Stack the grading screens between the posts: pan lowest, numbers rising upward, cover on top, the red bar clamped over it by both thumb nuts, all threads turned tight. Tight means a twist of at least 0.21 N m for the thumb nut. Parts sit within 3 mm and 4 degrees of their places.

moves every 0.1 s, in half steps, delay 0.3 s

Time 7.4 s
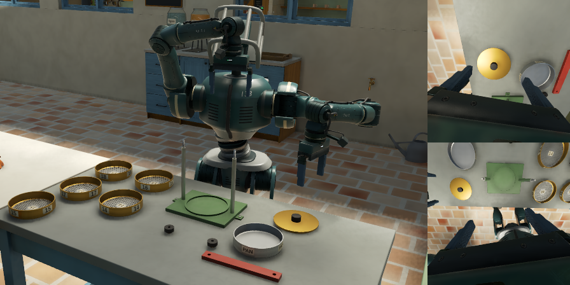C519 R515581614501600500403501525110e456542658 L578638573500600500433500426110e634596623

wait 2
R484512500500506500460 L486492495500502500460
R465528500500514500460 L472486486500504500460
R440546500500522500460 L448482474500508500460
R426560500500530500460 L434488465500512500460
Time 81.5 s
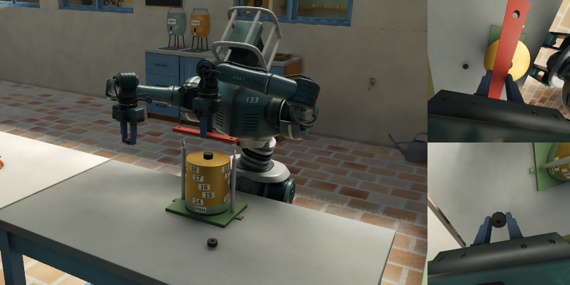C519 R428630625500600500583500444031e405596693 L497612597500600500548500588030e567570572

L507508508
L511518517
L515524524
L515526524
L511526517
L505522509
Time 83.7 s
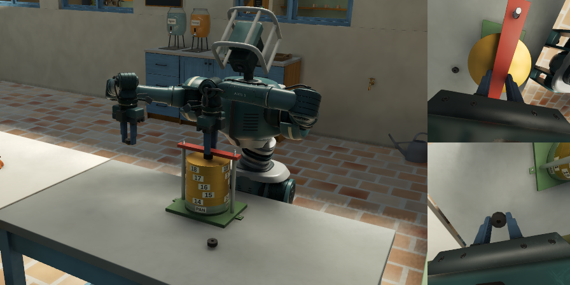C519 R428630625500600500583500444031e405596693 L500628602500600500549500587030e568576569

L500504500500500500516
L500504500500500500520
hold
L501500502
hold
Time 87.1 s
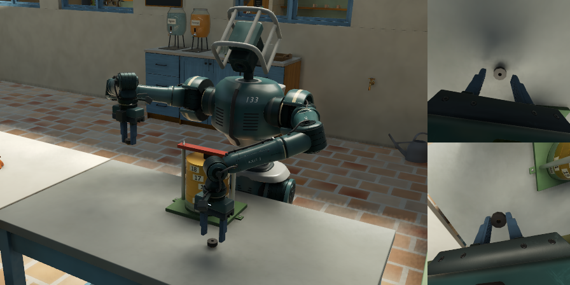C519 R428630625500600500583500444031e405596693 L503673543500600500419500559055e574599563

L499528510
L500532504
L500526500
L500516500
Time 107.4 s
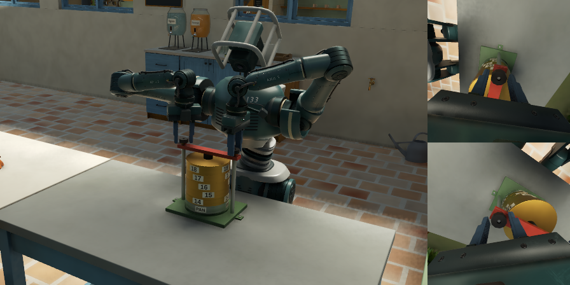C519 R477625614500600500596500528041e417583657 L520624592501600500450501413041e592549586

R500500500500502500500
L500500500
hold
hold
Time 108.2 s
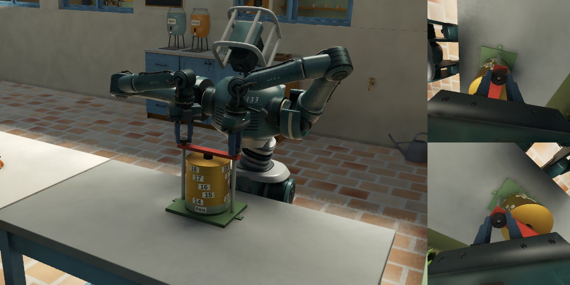C519 R477625614500600500595500532031e417584657 L520624592501600500450501413029e593549586

R499500498498612501500 L500500500498546501500
R499500498498618501500 L500500500498588501500e505526477
R499500498497618499500 L500500500500612500500
R499500498497618499500e505472513 L500500500500616500500e503534473
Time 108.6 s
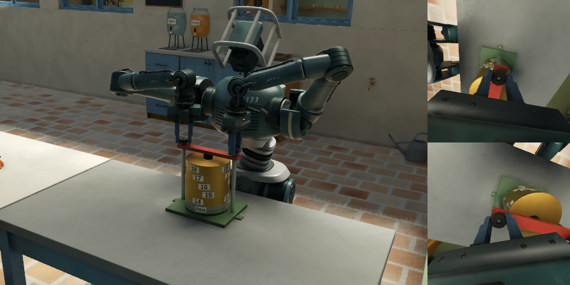C519 R477625614500600500598500481031e418581658 L520624592501600500440500420029e593550585

R499500498498616501500 L500500500498616501500
R500500500497616499500 L500500500499616503500e504532477
R500500500497618499500 L499500498501616502500
R500500500498618501500e507470512 L499500498499616503500
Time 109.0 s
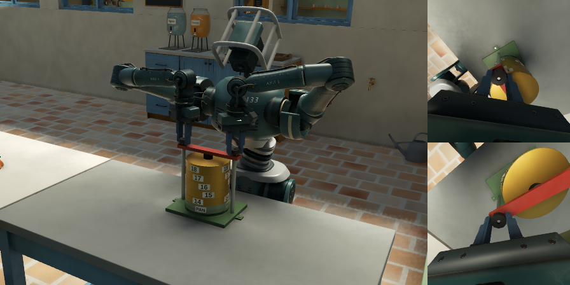C519 R477625614500600500551500414031e419576660 L520624592501600500401501490029e594557579

R500500500498616501500 L499500498499616503500
R500500500497616499500e509470513 L499500498499616503500e500526484
R500500500497616499500 L497500499499616503500
R500500500498616501500e512468514 L497500499499616503500
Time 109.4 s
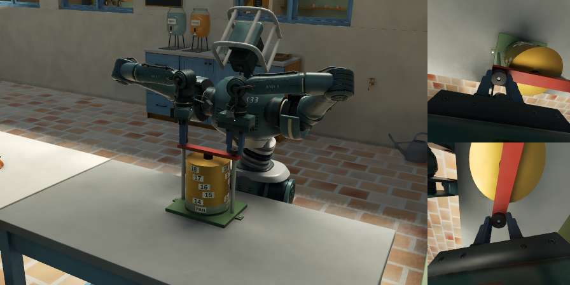C519 R477625614500600500480500402031e420572662 L520624592501600500419501559029e593562576

R500500500498616501500 L497500499499616503500
R500500500498616501500 L497502499499616503500e499526487
R500500500498616501500 L498502501501616502500
R500500500498616501500e518466513 L498502501501616502500e499524489
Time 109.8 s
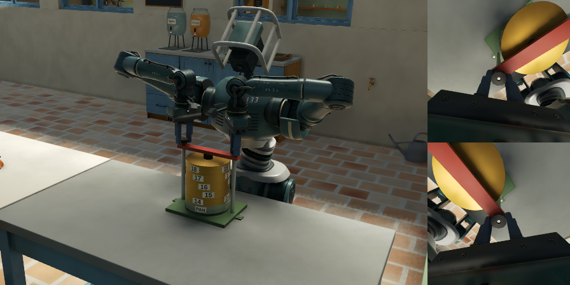C519 R477625614500600500414500449031e421566665 L520624592502600500490500599029e593568572

R500498500498616501500 L498502501501616502500
R500500500498616501500 L498502501502616504500
R500500500498616501500e526464513 L498502501501616502500e497524490
R500500500498616501500 L498502501501616502500
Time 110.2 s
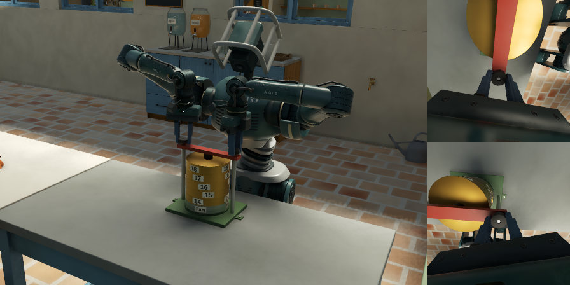C519 R477625614501600500405500530031e424560667 L520624591501600500567499574029e592573570

R500500500498618501500 L498502501501618502500
R500500500498616501500e532462512 L498502501501618502500e495522491
R500500500498616501500 L498502501501616502500
R500500500498608501500 L500502500499616503500
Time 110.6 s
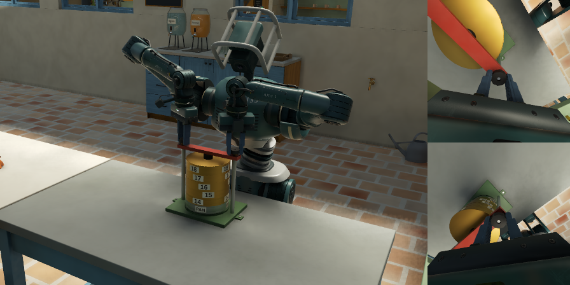C519 R477625614500600500458500591031e429553670 L520624591501600500600499500029e591579567

R500500500498570501500e526476511 L500502500501616502500e496524493
R500498500498528501500 L500502500501610502500
L500502500501570502500
L500502500501528502500
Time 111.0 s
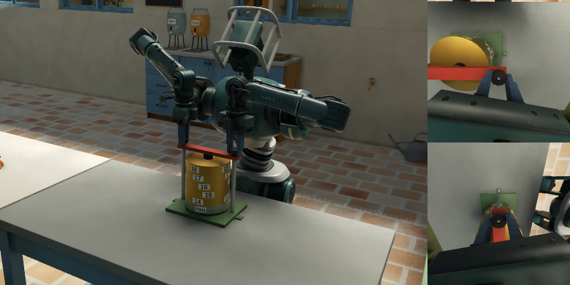C519 R477625614500600500535500594031e435546672 L520624591501600500567499426029e589583566

hold
hold
R500498500498498501510 L500502500501498502512
hold
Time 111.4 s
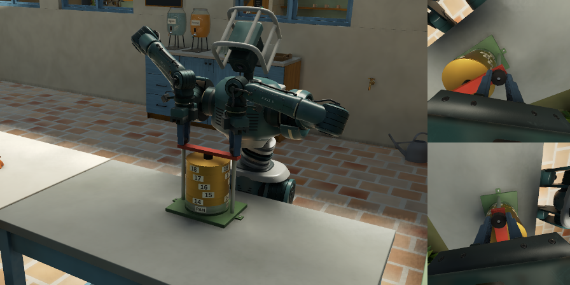C519 R477625614500600500540500592031e437545673 L520624592501600500531499405029e588586565

hold
R500500500500500500500 L500500500
L500498500501492502500
L500500500500454500500
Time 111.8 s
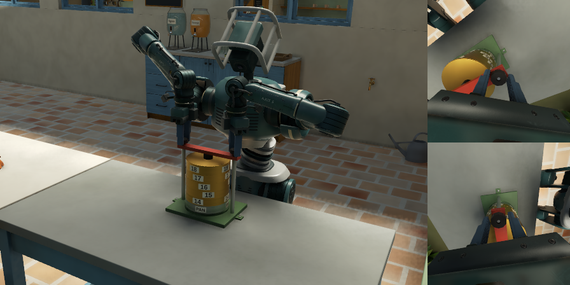C519 R477624614500600500539500592041e437545673 L520624591501600500531500405041e588587565

R500500500500492500500 L500500500500412500500e507480505
R500500500500454500500 L500500500502388499500
R500500500500412500500 L500498500502384499500e509474509
R500502500502390499500 L500500500502384499500
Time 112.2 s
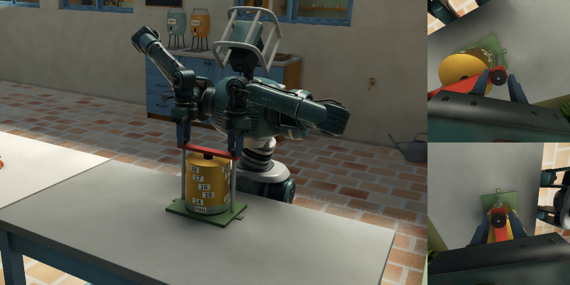C519 R477624614500600500538500593041e437545673 L520624591500600500559500419041e589585565

R500500500502384499500e470536487 L500500500499384498500
R500500500501384502500 L500500500499384498500
R500500500501384502500 L501500502500384500500e506472511
R500502500502384499500 L500500500502384499500
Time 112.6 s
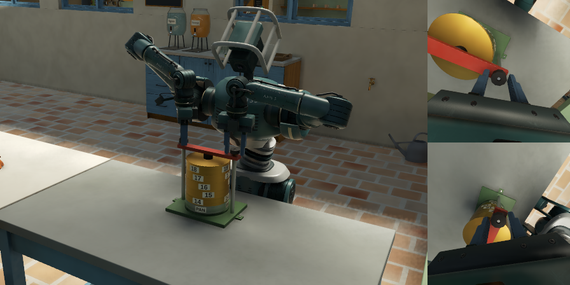C519 R477625614500600500478500598041e432550671 L520624591500600501598500480041e591581567

R499500498502384499500e480532488 L500500500502384499500
R499500498500384500500 L498500501502384499500e504474511
R500500500501384502500 L500500500500384500500
R500500500501384502500 L500498500500384500500
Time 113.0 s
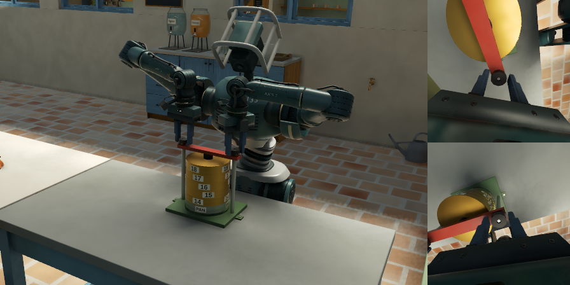C519 R477625614500600500408500539041e425559668 L520624591500600500574499567041e592575569

R500502500503384501500e487530489 L500500500502384499500e503472514
R500500500502384499500 L500500500502384499500
R500500500500384500500e490526490 L500500500502384499500
R500500500500384500500 L500500500502384499500
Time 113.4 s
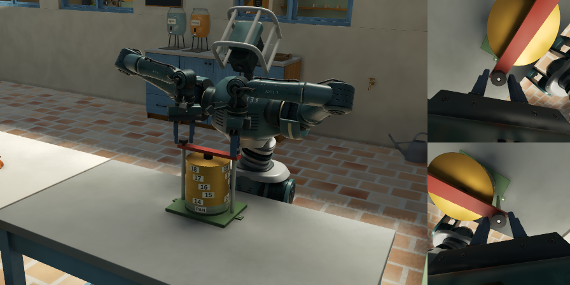C519 R477625614500600500405500468041e423564665 L520624592500600500510500599041e593571571

R500502500501384502500e492524489 L500500500502384499500e502468520
R500502500503384501500 L500500500502384499500
R500500500503384501500e494524489 L500498500500384500500
R500500500500384500500 L500500500500384500500
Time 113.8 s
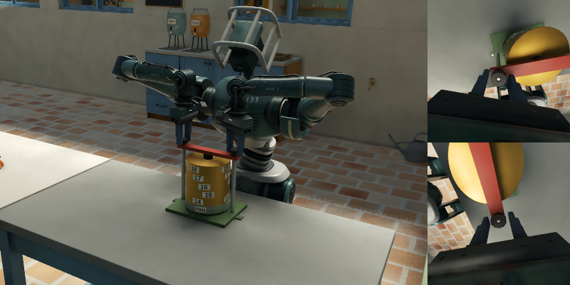C519 R477625614500600500461500408041e420570663 L520625592500600500433500574041e593566574

R500500500500384500500 L500500500502384499500e499466523
R498500501501384502500 L500500500502384499500
R500500500501384502500e497520490 L500500500502384499500
R500502500502384499500 L501500502502384499500e496466530
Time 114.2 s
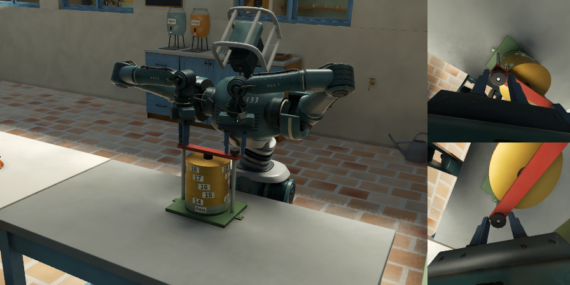C519 R477625614500600500551500414041e418577660 L520625592500600500401500489041e594558579

R500500500500384500500 L500498500500392500500
R500500500500384500500 L498498501500430500500
R500500500501390502500e500518491
R501500497501430502500 L500500500500496500500
